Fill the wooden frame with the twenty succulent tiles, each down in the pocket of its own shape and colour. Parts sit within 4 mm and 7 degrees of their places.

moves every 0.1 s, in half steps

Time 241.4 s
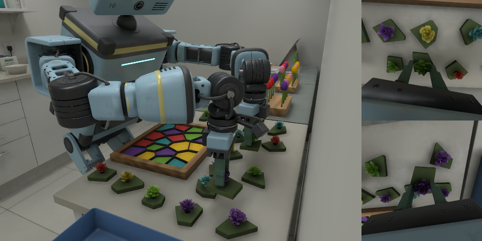C520 R518588386500600499466500406042e441535379 L549588436500600500561500579042e548534513

R371500499e381498452 L401496476502496501500
R373498500e379500464 L407496476
R384498501e391496476 L421492480500498500500
R410490502 L442486486
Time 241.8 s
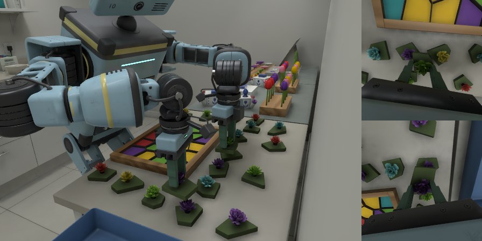C520 R492587386501600499466500406042e415534371 L529587431500600500559499580042e543534507

R435486501 L463486492499498502500
R467484499 L485486496
R487486501 L494490498
hold
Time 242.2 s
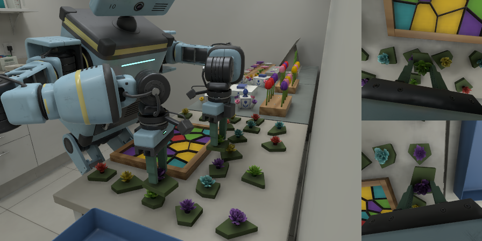C520 R483584386500600500466500406042e407533370 L524584430500600500559500581042e542533505

L500498500
hold
hold
B497502497
B487508487
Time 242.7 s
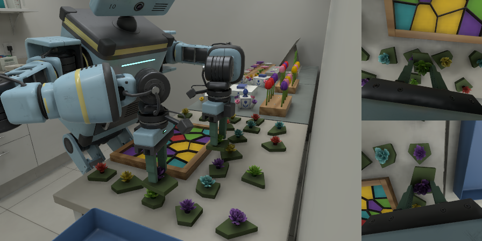C520 R482584386500600500466500406042e406533371 L524584429500600500559500581042e542532505

B474517474
B464525464
B461527461
B466523466
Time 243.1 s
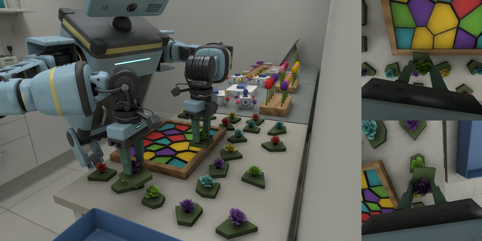C520 R464584397500600500457500410042e387533388 L509584436500600500566500575042e535532509

B478515478
R502504492
hold
R502504494502500501500
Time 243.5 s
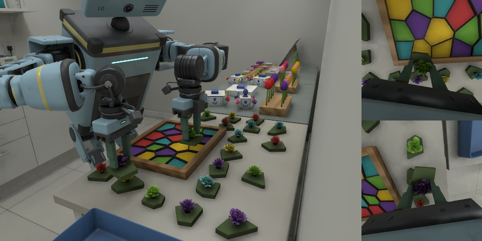C520 R457584402500600500453500412042e380533397 L504584440500600500569500572042e532532511

hold
hold
hold
hold
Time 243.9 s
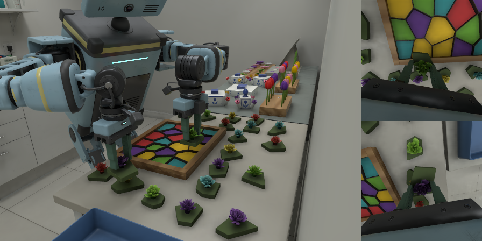C520 R457584401500600500453500412042e380533396 L504584439500600500569500572042e532532511

R489500501 L492500498
R472500505 L480500498
R435500509 L452498495500498500500
R403500512 L428500490
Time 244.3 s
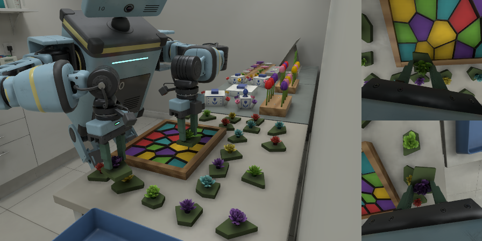C520 R450584402500600500453500412042e373533397 L500584439500600500569500573042e531532509

R382500515 L412506488500498500500
R381502517 L413514490501496498500
R404506515 L431524493
R435512511 L454530493
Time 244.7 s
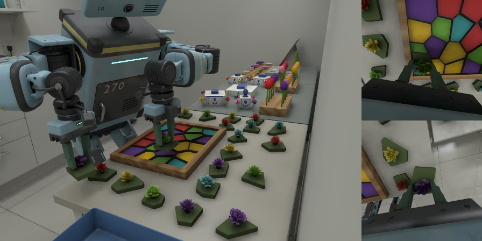C520 R426585405500600500453500412042e349531405 L482587436501600500567499574042e522534502

R467514505 L478528496
R487512501 L492524500499500502500
hold
hold
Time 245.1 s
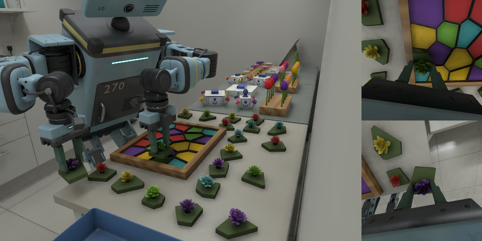C520 R422587406500600500453500412042e345531408 L479592436500600500567500574042e520537502

hold
R500500500 L500500500
L500502500
L500508500
L498514499
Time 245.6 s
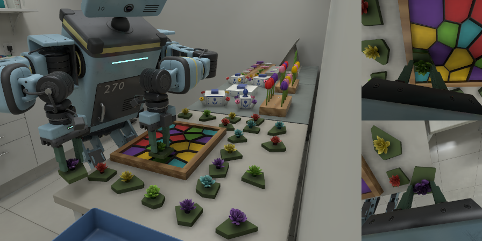C520 R422587406500600500453500412042e345531408 L479592436500600500567500574042e520537502

L498520499
L498524499
L499522498
L499514498
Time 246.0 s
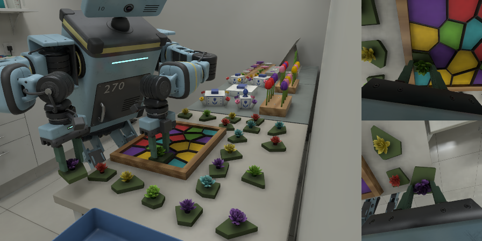C520 R422587406500600500453500412042e345531408 L478597436500600500567500574042e519540501

L500506500
hold
hold
hold
L500500500500500500507
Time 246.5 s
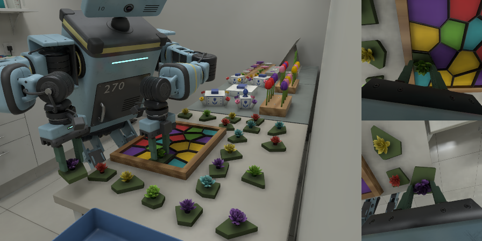C520 R422587406500600500453500412042e345531408 L478598436500600500567500574042e519540501

hold
hold
hold
R501500502500502500500 L500490500
R504500507500504500500 L500474500
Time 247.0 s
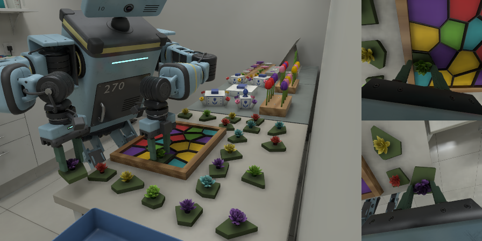C520 R422587406500600500453500412042e345531408 L478597436500600500567500574049e519540501

R514500518500514500500 L504462501
R523500536500526500500 L509462505
R537498554500540500500 L529474516500500500511
R549498570500550500500e560504471 L553488532
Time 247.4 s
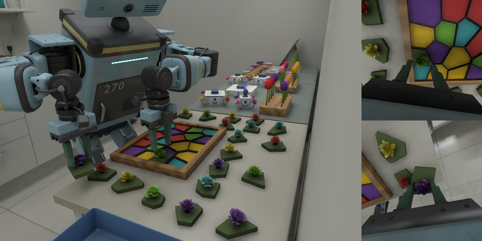C520 R427587413500600500437500422042e350532405 L481590437500600500567500574050e522536503

R556500580500558500500e576504467 L578498547
R556500582500560500500 L596500558
R555500584500562500500 L605500563
R555500584500562500500 L609500564
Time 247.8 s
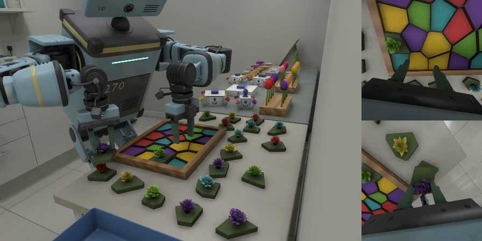C520 R438587431500600500410500456042e369534398 L501589449500600500567500574060e538536517

R558500583502562501500 L608500566
R556500582502562499500e614510495 L608500566
R548504572500556500500e602506500 L607500563
R541508561500546500500 L607500563
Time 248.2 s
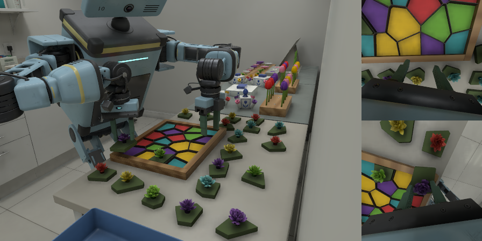C520 R450588448500600500400500498042e393537396 L524590463500600500567500574060e550535536

R531512546500534500500 L602500560
R519516530501522498500 L596502558
R510514515501512498500 L578506547
R505512505 L555510532
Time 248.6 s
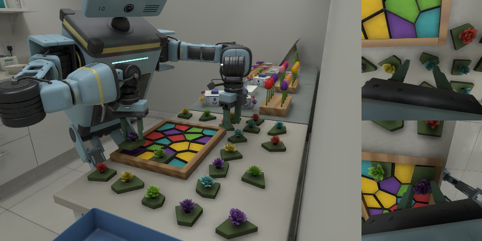C520 R455590455500600500401500516042e403540398 L544590475500600500567500574060e555535552

R500508500 L534510520
L516510509
hold
hold
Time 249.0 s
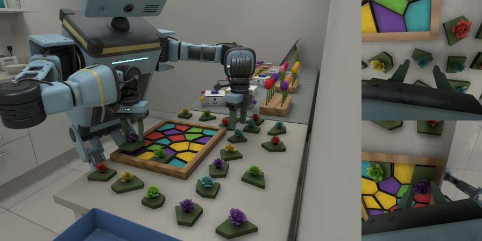C520 R455592455500600500401500517042e403541398 L549592478500600500567500574060e556536555

hold
hold
R500508500 L502516501
R499516502 L502532499500500500497
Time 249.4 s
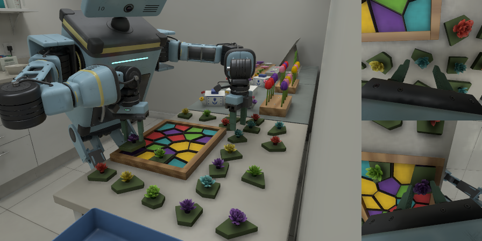C520 R455593455500600500401500517042e403541398 L549594478500600500567500574060e556537555

R498522501499502502500 L502540499
R498524499 L502536499
R498522499500500500500 L502528501500500500497
R498514499 L500516500
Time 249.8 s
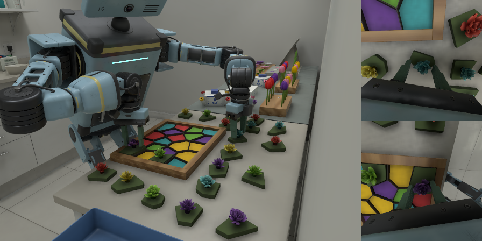C520 R454597455500600500402500517042e402544399 L550601477500600500567500574054e555540554

R500506500 L500508500500500500497
R500502500
L500500500500500500497
hold
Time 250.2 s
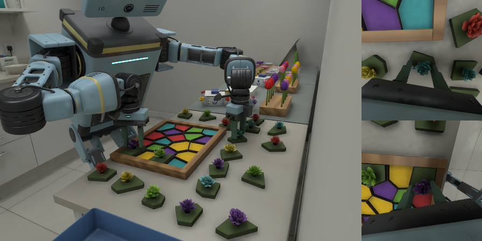C520 R454598455500600500402500517042e402544399 L550602477500600500567500574048e555541554

L500500500500500500497
L500500500
L500500500500500500497
hold
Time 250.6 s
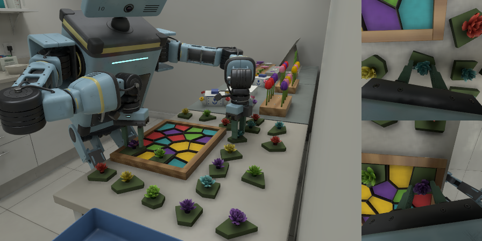C520 R454598455500600500402500517042e402544399 L550602477500600500567500574042e555541554

L500500500501500498497
hold
L500500500500500500500
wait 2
R500500500500500500507
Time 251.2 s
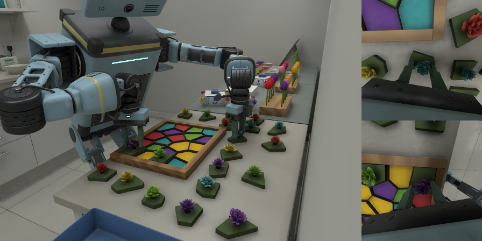C520 R454598455500600500402500517042e402544399 L550602477500600500567500574041e555541554

hold
hold
hold
R500490500 L500490500
R500472500 L498472499
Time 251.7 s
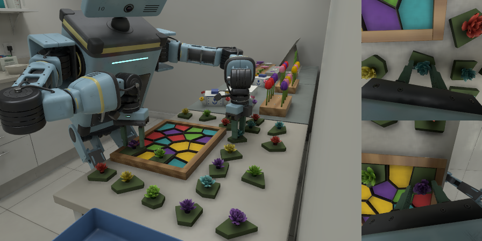C520 R454597455500600500402500517049e402544399 L550601477500600500567500574041e555540554

R504462495 L490458499500492500500
R508464488500496500500 L478456498500482500500
R520476464500490500506 L455468496500466500500e500480492
R537488434500480500500 L429484495500444500500
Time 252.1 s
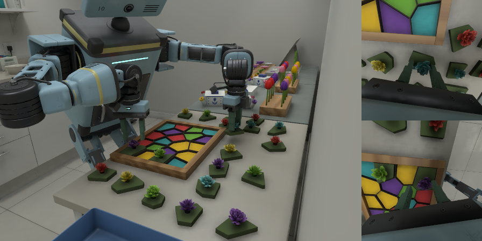C520 R457590452500600500401500514052e401540398 L545593477500600500556500583041e555536554

R551498406500474500500e481482495 L408496493500430500500
R559502392500470500500e488484497 L400500493500424500500
R564500383500468500500e500492500 L396500492500418500500
R566500383500466500500e512496501 L396500492500418500500
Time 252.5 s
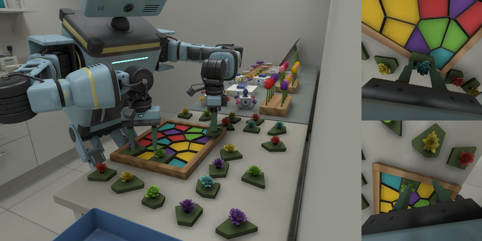C520 R469589430499600501400499493055e399537397 L524592475501600500504500600041e553537547

R566502383498466499500e524492503 L396502492499418502500
R566502383498466499500e534494505 L398500492499418502500
R566500382499466498500e545494509 L396500494500416500500
R566500382499466498500e559494512 L396500494500416500500
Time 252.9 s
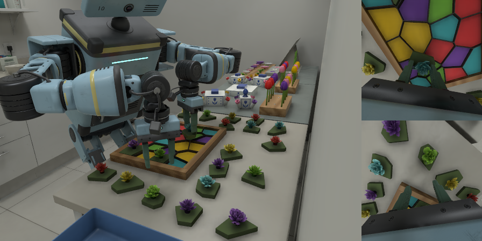C520 R481590408499600501404500471055e406536398 L504592474500600500453500588041e549540535

R562502391498468499500e565494518 L405500492500424500500
R556502404498472499500e573494522 L419498494500436500500
R551502415498474499500 L433500496500446500500
R540506432498480499500 L449500498499458502500
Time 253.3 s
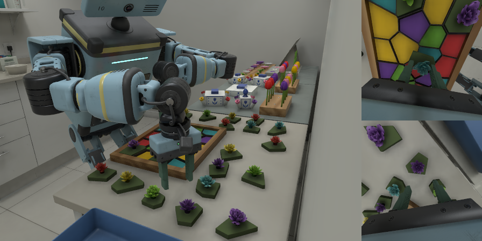C520 R495590383499600501414500448055e421535403 L483592472501600500413501549041e541543523

R530508452498486499500 L466498497499472502500
R517508476498492499500 L482498497500486500500
R507508491 L494498500500494500500
hold
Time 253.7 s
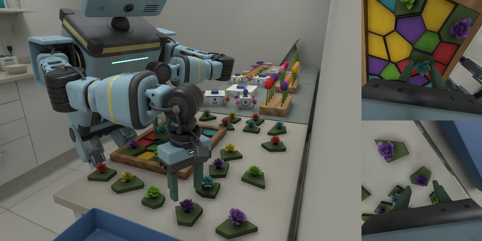C520 R499591376500600501418500443055e429535407 L478592472500600500407500537041e539544520

R502502501498500499500
hold
R499500502
hold
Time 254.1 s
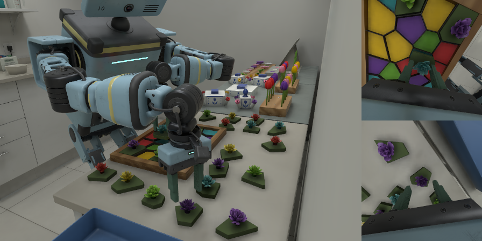C520 R500592377500600500418500443055e428535407 L478592472500600499407500536041e539544520

hold
R498516501500500500497 L502510501
R497530503500500500496 L504518501
R497538503500500500497 L502524501
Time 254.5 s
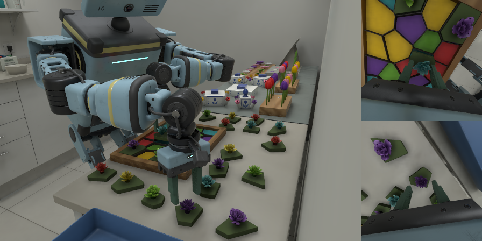C520 R499595377500600500418500443051e428537407 L479594472500600500407500536041e539545521

R499534502 L500524500
R500528500500500500497 L500520500
R500518500 L500514500
R500508500500500500497
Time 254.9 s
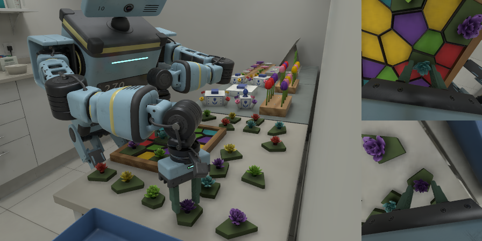C520 R499601377500600500418500443046e428540407 L479598472500600500407500536041e539547521

L500502500
R500500500500500500497
hold
R500500500500500500497
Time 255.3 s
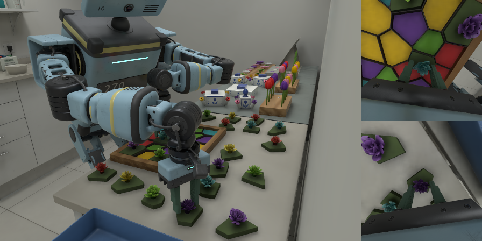C520 R499601377500600500418500443040e428540407 L479598472500600499407500537041e539547521

hold
R500500500500500500497
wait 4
L500500500502500501507
hold
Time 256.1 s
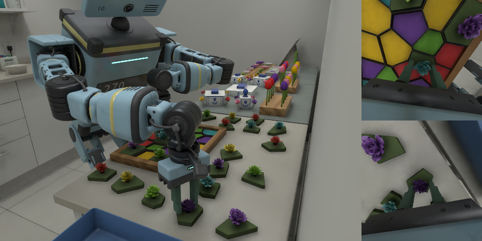C520 R499601377500600500418500443037e428540407 L479598472500600500407500536045e539547521

L500500500500500500500
hold
R500490500 L500490500
R499474502 L500470500
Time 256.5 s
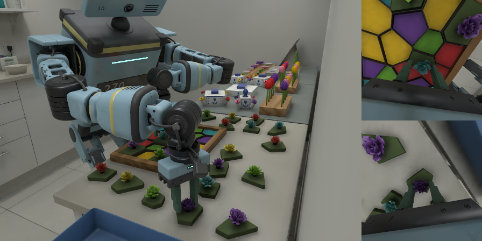C520 R499600377500600500418500443037e428540407 L479597472500600500407500536048e539547521

R499454512500504500500 L503458503
R494438527500512500500e480466484 L512460510
R490436551500522500500 L534474526500500500505
R484450579500532500500 L563488549
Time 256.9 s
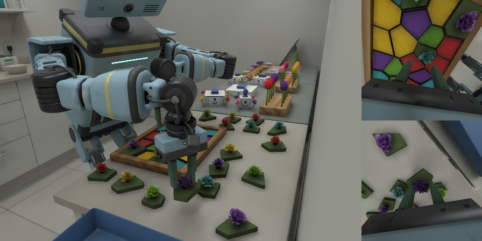C520 R497587385500600500412500453037e423534404 L484590476500600500407500537053e542543524

R481470598502538501500 L589498567500502500500
R479486606502542501500 L603500579
R475498611500544500500e472504490 L607500584502502501500
R474500613500544500500e485500494 L607500584502502501500
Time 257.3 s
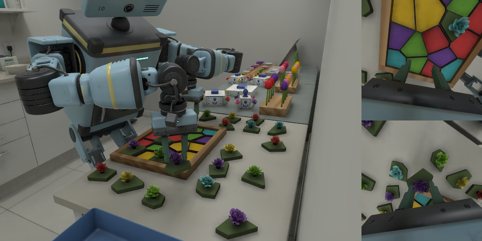C520 R493585405500600499402500478037e415534401 L503589491500600500407500538053e554542549

R477500612502546501500 L608500582500502500500
R477502612502546501500 L608500582501502498500
R477500612502546501500 L608500582501502498500e499476637
R477500612502544501500 L608500582
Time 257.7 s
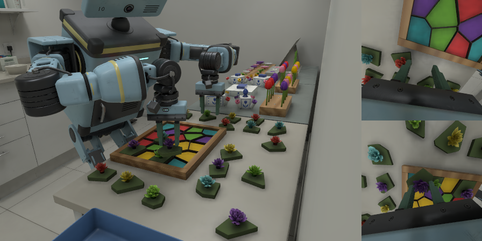C520 R487585429500600499401500512037e415535401 L526590509500600500408500539053e557539580

R479500606502542501500 L606500580500502500500
R481500590502536501500e526502511 L601502576
R484498570500530500500 L587506566502502501500
R490496549500520500500 L565508549501502498500
